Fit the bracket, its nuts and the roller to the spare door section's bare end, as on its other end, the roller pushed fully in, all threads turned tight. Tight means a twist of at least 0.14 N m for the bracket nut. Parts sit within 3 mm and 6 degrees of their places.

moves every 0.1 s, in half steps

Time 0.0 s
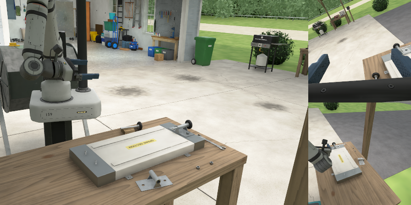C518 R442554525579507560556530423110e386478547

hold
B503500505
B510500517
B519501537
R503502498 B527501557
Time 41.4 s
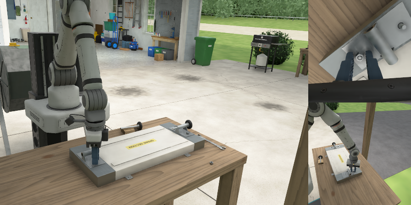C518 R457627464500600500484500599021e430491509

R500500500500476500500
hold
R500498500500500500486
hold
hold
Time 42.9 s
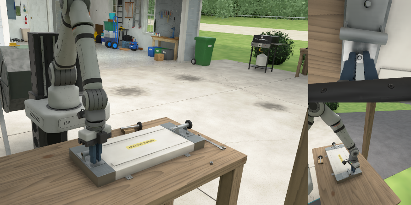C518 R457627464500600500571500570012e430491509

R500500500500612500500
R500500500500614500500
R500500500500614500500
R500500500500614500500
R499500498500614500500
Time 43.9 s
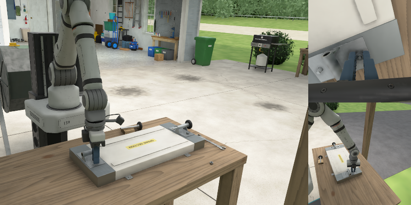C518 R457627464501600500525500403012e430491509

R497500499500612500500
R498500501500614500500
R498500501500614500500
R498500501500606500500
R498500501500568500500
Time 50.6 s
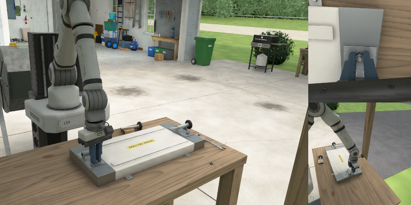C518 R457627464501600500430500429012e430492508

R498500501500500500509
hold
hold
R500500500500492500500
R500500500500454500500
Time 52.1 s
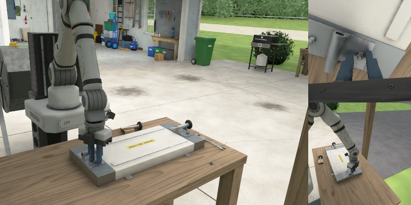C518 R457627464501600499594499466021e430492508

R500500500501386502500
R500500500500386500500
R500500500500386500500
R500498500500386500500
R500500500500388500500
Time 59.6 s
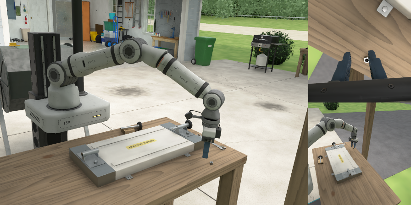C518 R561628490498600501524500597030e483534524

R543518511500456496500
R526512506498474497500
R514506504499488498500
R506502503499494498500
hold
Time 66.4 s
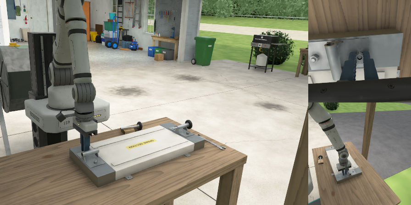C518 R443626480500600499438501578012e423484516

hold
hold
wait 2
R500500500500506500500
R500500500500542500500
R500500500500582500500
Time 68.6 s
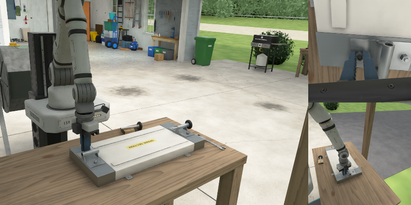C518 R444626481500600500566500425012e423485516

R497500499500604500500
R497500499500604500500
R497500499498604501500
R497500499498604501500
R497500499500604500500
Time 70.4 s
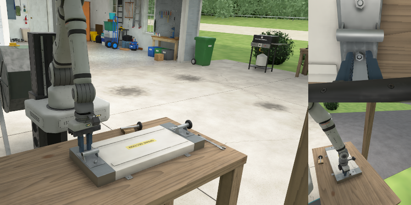C518 R443626480501600500428500431021e423485516

R500498500498454501500
R500500500500412500500
R500500500500390500500
R500500500500386500500
R500500500500386500500
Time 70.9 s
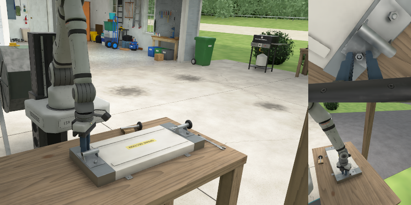C518 R443626480500600499494499400021e423484516

R500500500501386502500
R500500500501386502500
R500500500500386500500
R498500501500388500500
R498498501500388500500
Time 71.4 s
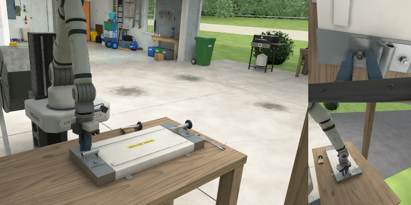C518 R443626480500600499583500445021e423485516

R500498500500386500500
R500500500500386500500
R500500500501386502500
R500500500501386502500
R500500500500386500500
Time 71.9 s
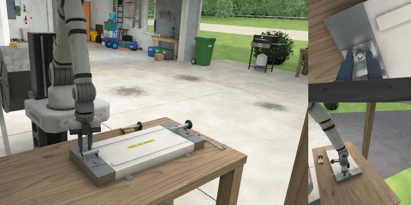C518 R443626480500600500589500545021e423485516

R500500500500388500500
R500500500500388500500
R500500500500386500500
R500500500500386500500
R500498500500394500500
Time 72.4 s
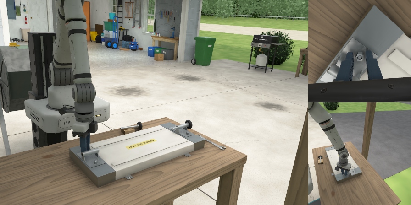C518 R443626480500600500506500600021e423485516

R500498500500432500500
hold
hold
R500500500500500500486
hold
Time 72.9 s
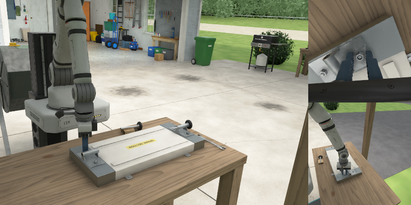C518 R443626480501600500476501597020e423484516

hold
hold
R500500500500508500500
R500500500500548500500
R500500500500588500500
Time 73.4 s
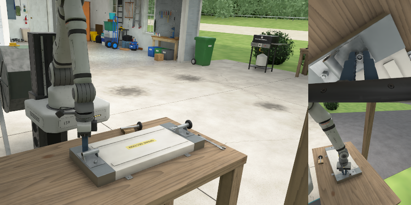C518 R443626480500600500490500599012e423485516

R500500500500608500500
R500500500500614500500
R500500500500614500500
R500500500500614500500
R500500500500614500500
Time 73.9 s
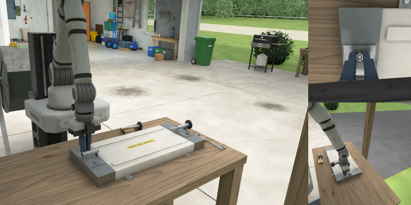C518 R443626480500600500580500560012e423485516

R499500498500614500500
R499500498500612500500
R499500498500612500500
R499500498500614500500
R499500498498614501500
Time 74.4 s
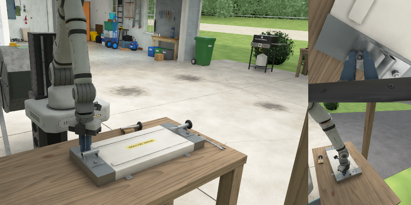C518 R444626481500600500596500471012e423485516

R497500499498614501500
R497500499500614500500
R497500499500614500500
R497500499498614501500
R497500499498614501500
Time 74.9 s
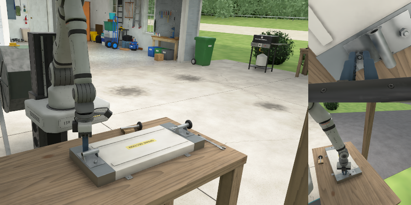C518 R444626480500600500512500401012e423485516

R497500499500612500500
R497500499500612500500
R497500499500606500500
R498500501500568500500
hold
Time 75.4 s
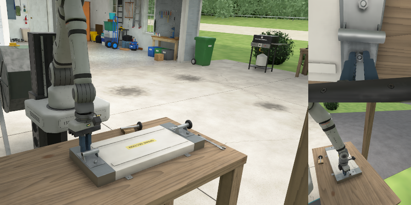C518 R444626480501600500431500428012e423485516

R498500501500504500500
hold
hold
R498500501500500500510
R498500501500500500509
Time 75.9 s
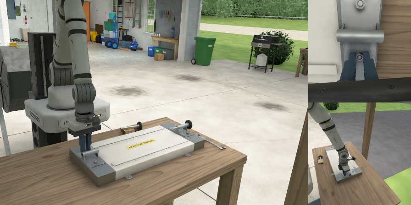C518 R444626480501600500427500431014e423485516

hold
hold
R500500500500492500500
R500500500500452500500
R500500500500410500500
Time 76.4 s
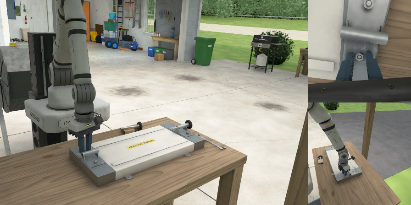C518 R443627480501600500446500416021e423485516

R500500500500390500500
R500500500500388500500
R500498500500388500500
R500498500500386500500
R500500500500386500500
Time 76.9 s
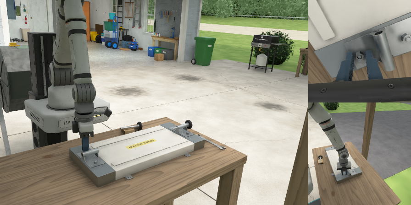C518 R443626480500600500545500411021e423485516

R500500500500386500500
R500500500500386500500
R500500500500386500500
R500500500500386500500
R500500500500388500500
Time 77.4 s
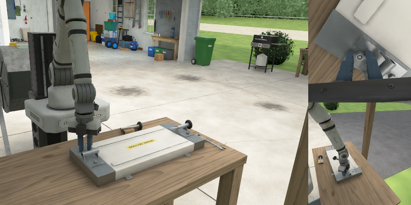C518 R444627480500600500600500494021e423485516

R500500500500388500500
R498500501500386500500
R498498501500386500500
R500498500500386500500
R500500500500386500500
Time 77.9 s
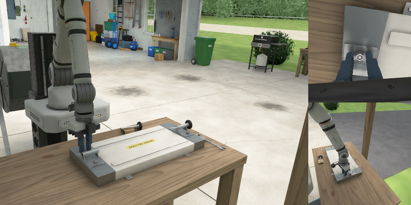C518 R443626480501600500555500584021e423485516

R500500500500386500500
R500500500500386500500
R500500500500394500500
R500500500498434501500
R500500500498476501500
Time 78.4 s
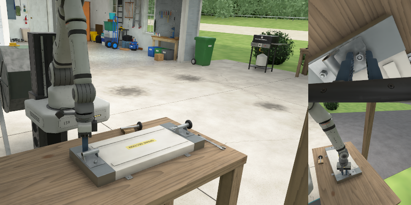C518 R443627480500600499476501597021e423485516

R500500500500496500500
R500500500500500500486
hold
hold
hold
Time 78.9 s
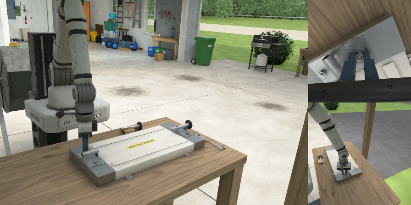C518 R443627480500600499476501597012e423485516

hold
hold
R500498500500508500500
R500500500500546500500
R500500500500588500500
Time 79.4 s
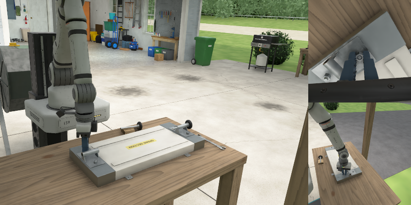C518 R443627480500600499490501599012e423485516

R500500500500608500500
R500500500500612500500
R500500500500614500500
R500500500500614500500
R500500500500614500500
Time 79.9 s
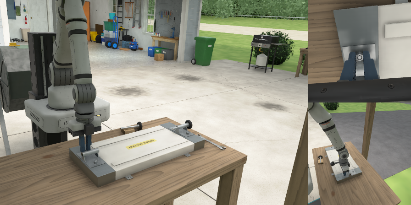C518 R444627480500600500580500560012e424485516

R499500498499614498500
R499500498499614498500
R499500498500614500500
R497500499500614500500
R497500499500614500500
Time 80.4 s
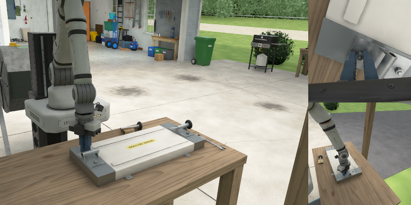C518 R444627480500600500592500461012e423485516

R497500499500614500500
R497500499498614501500
R497500499498612501500
R497500499500612500500
R497500499500614500500
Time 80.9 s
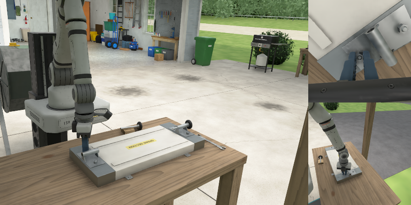C518 R444627480501600500502500400012e423485516

R497500499498614501500
R497500499500614500500
R498500501500606500500
R498498501501568502500
hold
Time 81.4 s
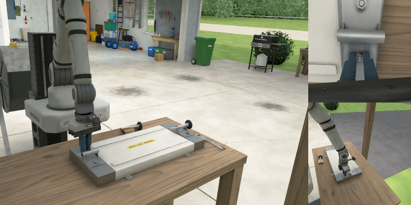C518 R444627480501600500428500431012e423485516

hold
hold
R498498501500500500510
R498498501500500500509
hold
hold
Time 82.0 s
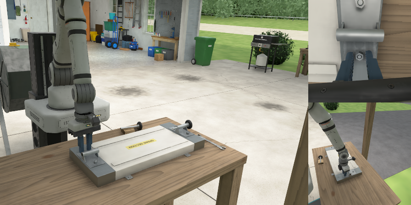C518 R443627481501600500428500431021e423485516

R500500500498474501500
R500500500500430500500
R500500500500400500500
R499500498500388500500
R500500500500386500500
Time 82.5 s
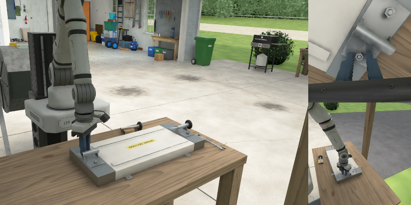C518 R443627480500600500484500401021e423485516

R500500500500386500500
R500500500500386500500
R500500500500386500500
R500500500500388500500
R500500500500388500500
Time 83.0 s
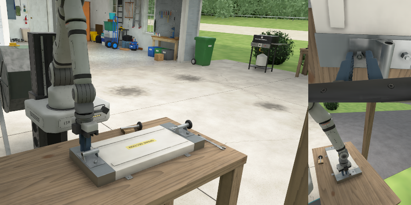C518 R443627480500600499577499437021e423485516

R500500500500386500500
R500500500500386500500
R498498501501386502500
R498498501501386502500
R500500500500386500500
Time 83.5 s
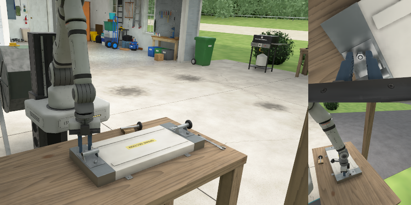C518 R443627480500600500597500526021e423485516

R500500500500388500500
R500500500500388500500
R500500500500386500500
R500500500500386500500
R500500500500386500500
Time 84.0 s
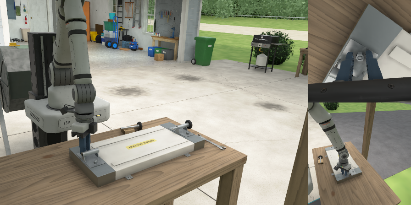C518 R443627480500600500526500596021e423485516

R500498500500412500500
R500498500500456500500
R500500500
hold
R500500500500500500486
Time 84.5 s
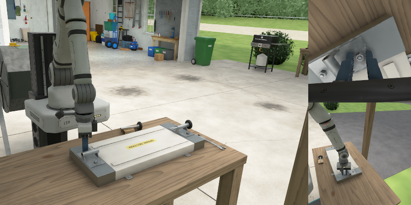C518 R443627480500600500476500597021e423485516

hold
hold
hold
hold
hold
R500500500500526500500
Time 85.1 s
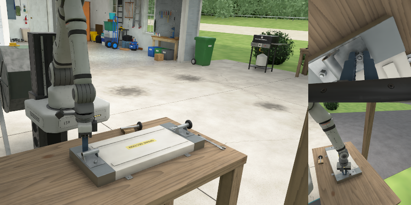C518 R443627480500600500476500597012e423485516

R500500500500570500500
R500500500500602500500
R500500500500612500500
R500500500500614500500
R500500500500614500500
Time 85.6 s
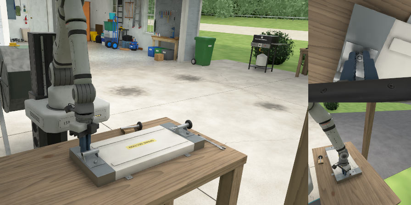C518 R443627481500600500557500582012e423485516

R500500500500612500500
R499500498500612500500
R499500498500614500500
R499500498500614500500
R499500498498614501500
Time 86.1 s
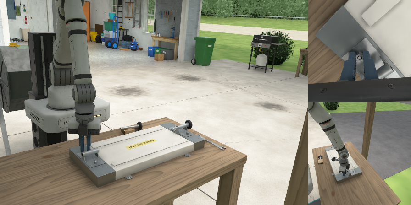C518 R444627481500600500600500491012e423485516

R499500498498614501500
R499500498500614500500
R497500499500614500500
R497500499500614500500
R497500499500612500500
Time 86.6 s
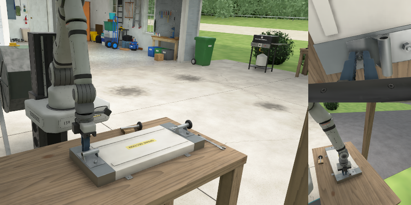C518 R444627480500600500542500409012e423485516

R497500499500612500500
R497500499500614500500
R497500499500614500500
R497500499501614502500
R497500499501588502500
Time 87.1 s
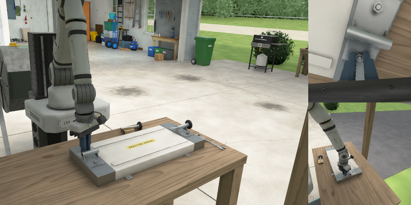C518 R444627480501600500443500418012e423485516

R498500501500544500500
hold
hold
R498500501500500500510
R498500501500500500509
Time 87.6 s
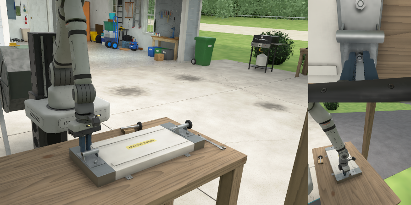C518 R444627480501600500428500431012e423485516

hold
hold
R500498500500492500500
R500498500500452500500
R500500500500410500500
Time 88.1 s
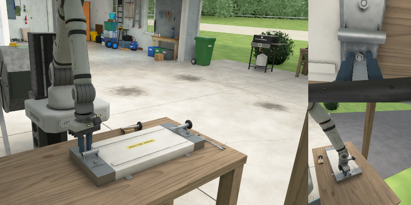C518 R443627480501600500438500421021e423485516

R500500500500390500500
R500500500500388500500
R498500501500388500500
R500500500500386500500
R500500500500386500500
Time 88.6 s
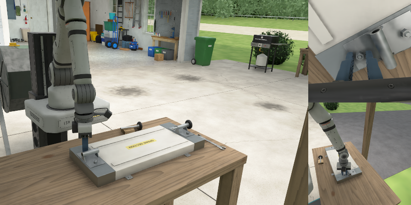C518 R443627480500600500535500406021e423485516

R500500500500386500500
R500500500500386500500
R500500500500386500500
R500498500500388500500
R498498501500388500500
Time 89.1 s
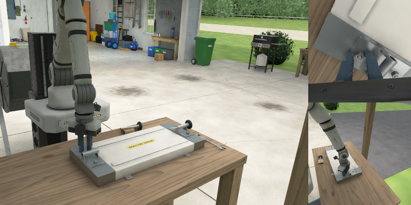C518 R443627480500600500599500484021e424485516

R498500501500386500500
R500500500500386500500
R500500500500386500500
R500500500500386500500
R500500500500386500500
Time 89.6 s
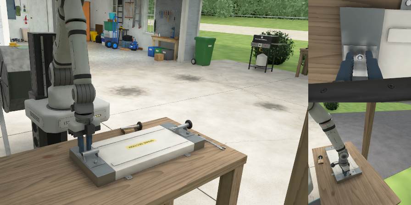C518 R443627480501600500563500577021e423485516

R500500500500386500500
R500500500500388500500
R500500500500394500500
R500498500500432500500
hold
